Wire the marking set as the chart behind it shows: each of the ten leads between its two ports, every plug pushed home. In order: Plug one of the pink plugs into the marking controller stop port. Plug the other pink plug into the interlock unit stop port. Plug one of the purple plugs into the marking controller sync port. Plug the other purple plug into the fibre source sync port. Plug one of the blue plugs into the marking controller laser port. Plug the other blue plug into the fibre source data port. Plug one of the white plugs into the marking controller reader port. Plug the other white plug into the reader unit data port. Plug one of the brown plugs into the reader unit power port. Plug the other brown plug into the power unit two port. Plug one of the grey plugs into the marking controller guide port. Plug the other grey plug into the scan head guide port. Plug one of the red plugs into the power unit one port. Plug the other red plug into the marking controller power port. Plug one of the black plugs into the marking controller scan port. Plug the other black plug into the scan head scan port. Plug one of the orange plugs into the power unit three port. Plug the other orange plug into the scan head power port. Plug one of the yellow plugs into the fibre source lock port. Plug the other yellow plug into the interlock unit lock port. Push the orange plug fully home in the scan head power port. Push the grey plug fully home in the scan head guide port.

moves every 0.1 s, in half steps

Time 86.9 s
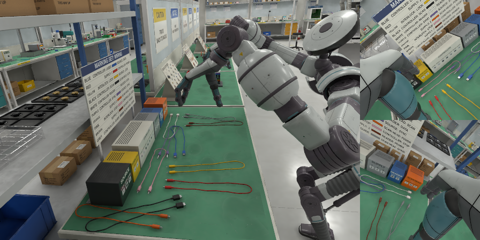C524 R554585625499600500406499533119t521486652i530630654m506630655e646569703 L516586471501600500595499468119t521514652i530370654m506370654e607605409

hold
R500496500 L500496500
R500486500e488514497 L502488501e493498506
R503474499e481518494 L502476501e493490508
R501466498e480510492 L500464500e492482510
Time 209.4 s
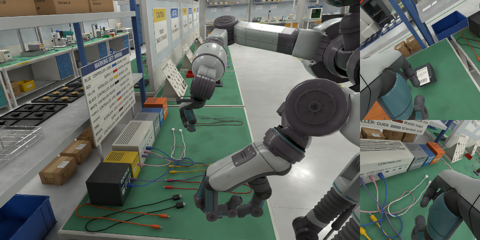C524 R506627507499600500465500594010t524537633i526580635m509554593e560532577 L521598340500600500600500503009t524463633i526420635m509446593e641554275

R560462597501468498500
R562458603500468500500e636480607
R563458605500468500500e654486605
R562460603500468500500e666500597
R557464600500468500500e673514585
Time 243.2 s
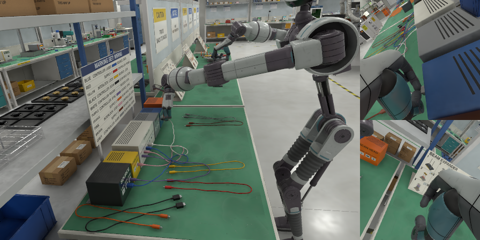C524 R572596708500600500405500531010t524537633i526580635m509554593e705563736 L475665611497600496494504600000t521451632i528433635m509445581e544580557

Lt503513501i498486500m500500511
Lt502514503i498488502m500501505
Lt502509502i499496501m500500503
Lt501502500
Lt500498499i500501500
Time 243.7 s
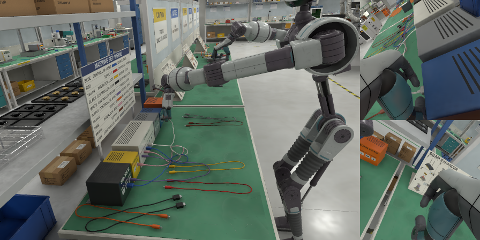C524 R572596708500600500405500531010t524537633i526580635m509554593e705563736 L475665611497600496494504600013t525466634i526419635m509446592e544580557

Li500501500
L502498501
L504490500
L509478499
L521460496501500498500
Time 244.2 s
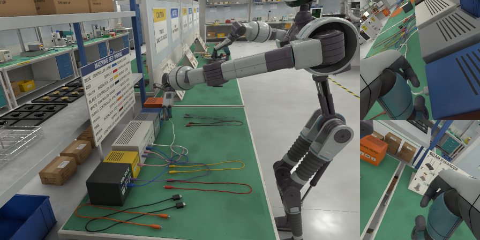C524 R572596708500600500405500531010t524537633i526580635m509554593e705563736 L476662611497600496494504600010t524464633i526420635m509446593e543579556

L538450492503500497500
L567450484504502495500e471468417
R498502495500502500500 L590460469507506494500e466448402
R489512480500508500500 L588470436505516493500e465416384
R475524460500518500500 L571476404502526494500e473414370
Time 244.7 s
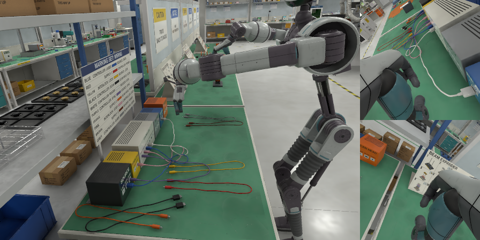C524 R571597707499600499406500534010t524537633i526580635m509554593e703562736 L493652605498600500500500600010t524464633i526420635m509446593e535568533

R452540437502528501500 L553482384500532494500e484446358
R433550421502536501500 L539482378500534494500e496472354
R429556413501540498500 L528486382500536496500e506474362
R436552414502538501500 L525484389499534497500e512466373
R449552413502536501500 L528482393497534497500e520464381
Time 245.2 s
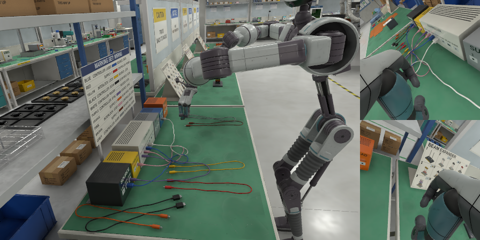C524 R555611685499600500422499563010t524537633i526580635m509554593e670548743 L504647573500600501533499594010t524464633i526420635m509446593e535556498

R463554405500538500500 L531482392499534497500e528466378
R469550401500538500500 L527478390498534499500e535462376
R463554405502538501500 L529486391498532499500e543468377
R452552410503536499500 L526486392500532500500e552470376
R445552411501538498500 L526482392501532498500e564468373
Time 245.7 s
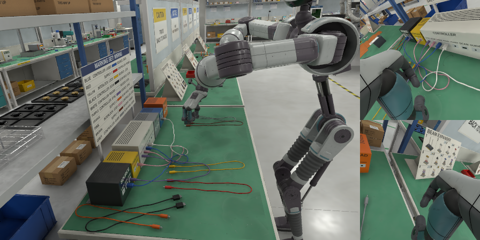C524 R544625661499600500447499585010t524537633i526580635m509554593e623540734 L512642545500600500560500580010t524464633i526420635m509446593e545547466

R448558410501538498500 L530484389499534497500e577474369
R445554407500540500500 L529478385500536500500e593474365
R446556403500540500500 L531480381500536500500e610480361
R446558403500540500500 L533482382500536500500e626492365
R447554407502540501500 L529480386500534500500e637496374
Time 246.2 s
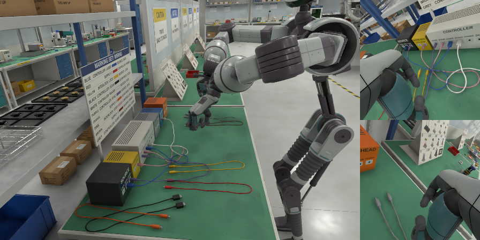C524 R530640637500600500481499598010t524537633i526580635m509554593e584548709 L520637515501600499583500556010t524464633i526420635m509446593e570542431

R449554413500538500500 L529482391500534500500
R452556416500536500500e422548400 L528484393500534500500
R453558419500534500500e428528395 L527484395500532500500
R460566432500526500500e444528408 L527482395500532500500
R472580452500520500500e465546432 L527486395500532500500
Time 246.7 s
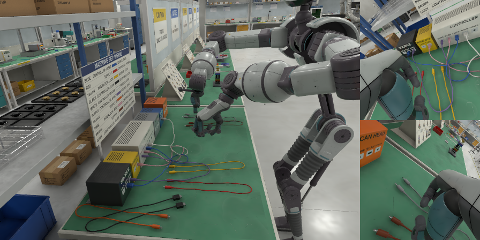C524 R518656617501600501511499599010t524537633i526580635m509554593e564558682 L527633487501600499596499529010t524464633i526420635m509446593e612547405

R485580472499512502500e481554456 L529486395500534500500
R492562488499506502500e493540475 L528480393500534500500e674548469
R498538499e497522490 L527482401500530500500
R501518503 L519488426500522500500
L510494459500514500500
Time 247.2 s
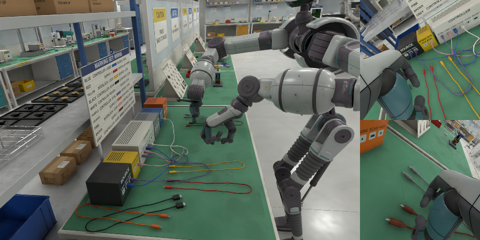C524 R517667615500600501515499599010t524537633i526580635m509554593e561567675 L533629464500600499600500504010t524464633i526420635m509446593e650558398

L500496483500506500500
L499502497
hold
L502500501
hold
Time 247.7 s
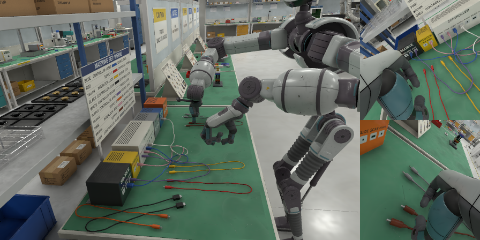C524 R517667615500600501515499599010t524537633i526580635m509554593e561567676 L533629463500600499600500503010t524464633i526420635m509446593e653559398

hold
hold
L500500500
hold
hold
R499508502
